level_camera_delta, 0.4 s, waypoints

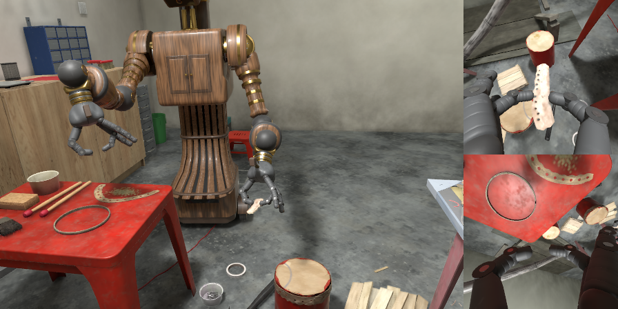R -397 296 882, 23 94 -26, 84 -5 53, 24, tips 0 -22 129, 23 97 134, 0 20 131, -23 103 129. L 51 513 927, -21 70 -68, -88 16 45, 21, tips 0 21 129, 23 -77 145, 0 -18 131, -23 -77 145. Camera 980, -2 34 94, 100 5 0

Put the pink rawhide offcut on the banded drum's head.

R499500501500500500501t500501499i500505495m500500500r500500500 L577525487498467498485t500491496i500500500m500517490r500500500
